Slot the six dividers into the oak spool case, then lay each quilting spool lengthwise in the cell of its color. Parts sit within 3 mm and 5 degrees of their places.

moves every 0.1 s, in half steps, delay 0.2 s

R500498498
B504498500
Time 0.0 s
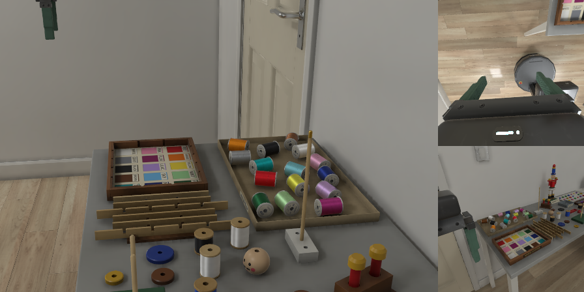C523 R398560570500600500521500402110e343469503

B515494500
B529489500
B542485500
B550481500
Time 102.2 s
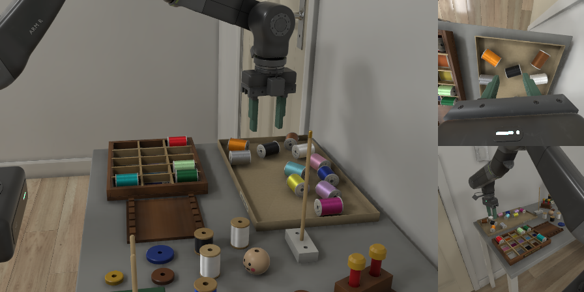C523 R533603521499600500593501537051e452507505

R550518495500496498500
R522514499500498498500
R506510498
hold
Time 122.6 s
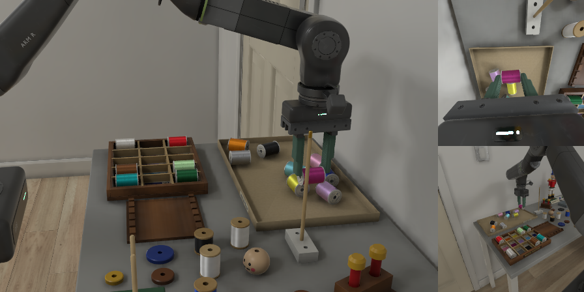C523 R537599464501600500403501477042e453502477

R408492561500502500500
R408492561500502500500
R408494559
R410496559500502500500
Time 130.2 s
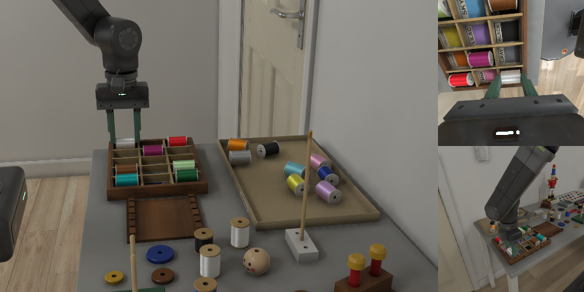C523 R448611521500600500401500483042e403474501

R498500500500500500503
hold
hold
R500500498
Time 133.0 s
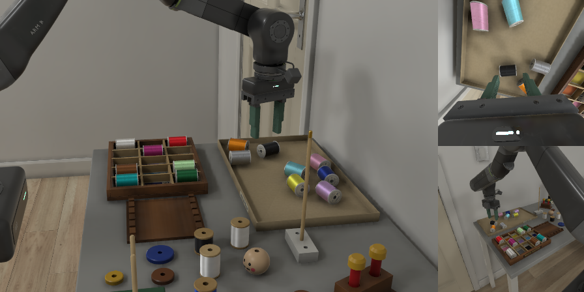C523 R528607521500600500416500446051e449503505

hold
hold
hold
R500514500
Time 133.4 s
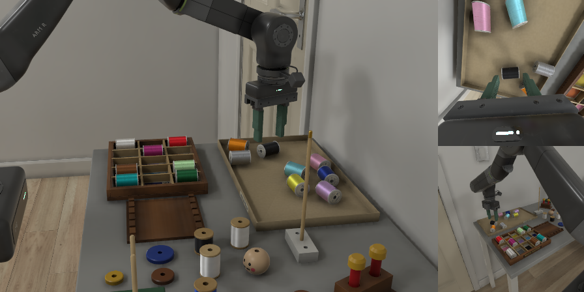C523 R528608521499600500416499446051e449504505

R500526498
R500526498
R498518498
hold
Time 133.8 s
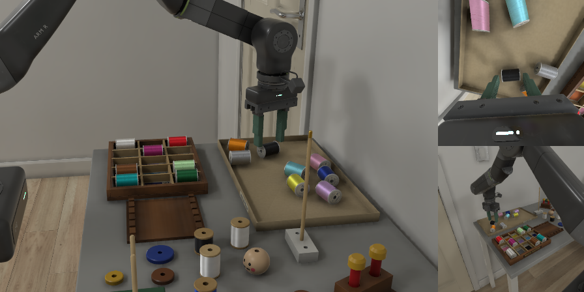C523 R529612521499600500416499446051e451506506

hold
hold
R498498500500500498488
hold
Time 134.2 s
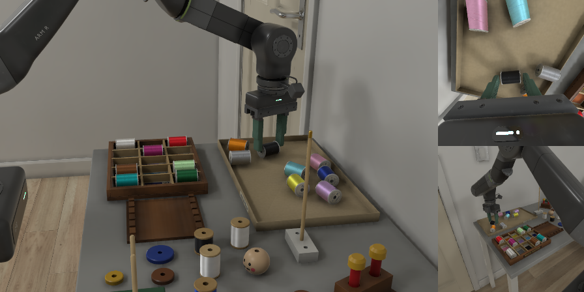C523 R529613521499600500416499446051e451506506

hold
hold
hold
hold
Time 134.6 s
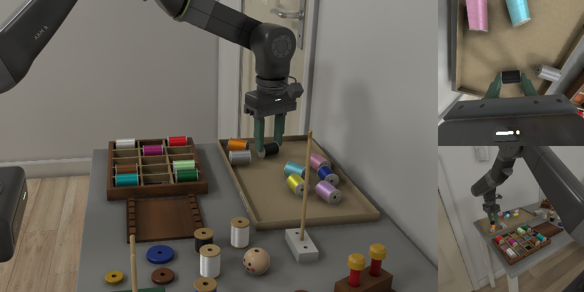C523 R529613521500600500416500446042e451506506

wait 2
R500486500
R500472500
R498458498
R494454498
R474454491500502500500
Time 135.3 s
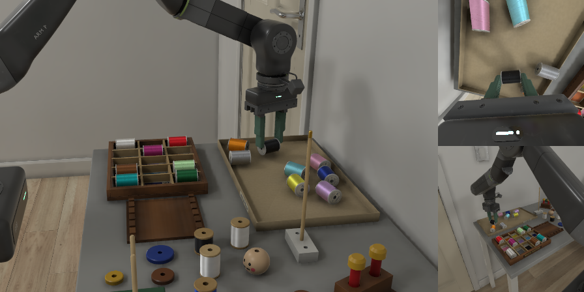C523 R529609521500600500416500446042e449504505

R450462485500506500500
R425470478500512500500
R405478471500516502500
R395484469500516502500
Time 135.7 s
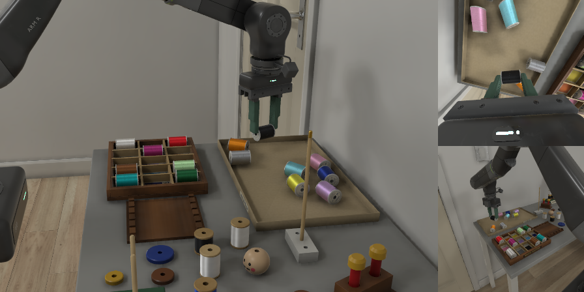C523 R522601519501600500414500448042e440494502

R395490467500516500500
R395494467500516500500
R395494469500516502500
R395496469500516502500
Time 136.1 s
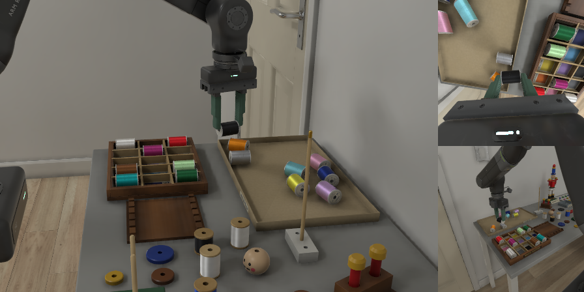C523 R500598512501600500409501459042e425482497

R395498469500516500500
R395502469500516500500
R395504467500516502500
R397506469500514502500
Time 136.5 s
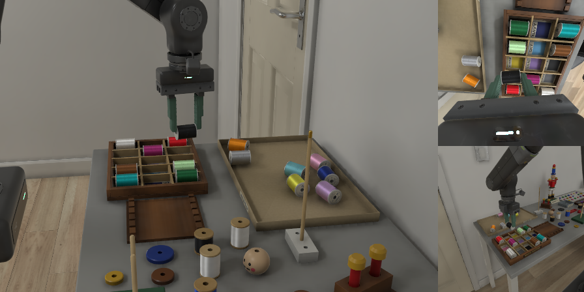C523 R477598506501600500405501470042e410474491

R405510471500514500500
R427514478500510500500
R452518485500508502500
R478516493
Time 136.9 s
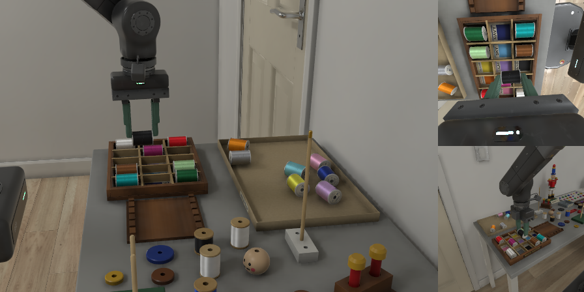C523 R456600499500600500402501481042e397470487

R494512498
R500506500
hold
hold
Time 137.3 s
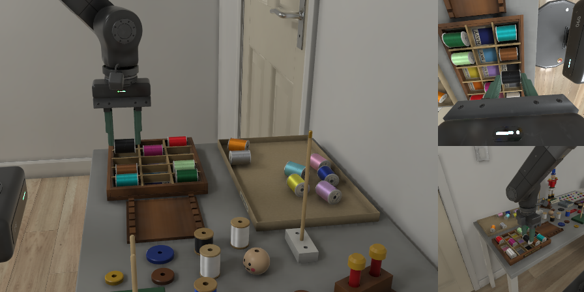C523 R452603498499600500401499483042e398470487

R500514500
R500528500500500498500
R500534500
R498530500
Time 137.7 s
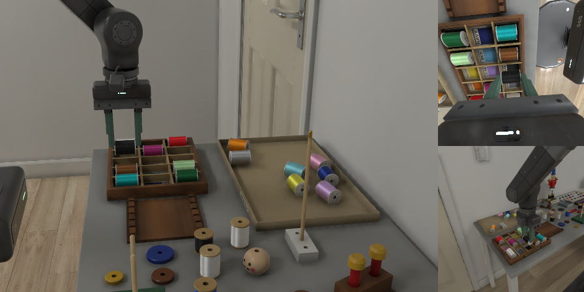C523 R452605498500600500401500483042e401471489

R500522500
R500514500500500500510
R498506498500500500503
hold
